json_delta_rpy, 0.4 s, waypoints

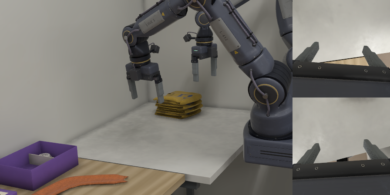R 413 -156 987, 0 0 -100, -22 -98 0, 110. L 482 189 977, -4 -17 -98, -97 23 0, 110. Base. Camera -308 1589 1362, 48 -85 -23, -87 -48 -5

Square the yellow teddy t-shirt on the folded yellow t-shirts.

{"done": true}
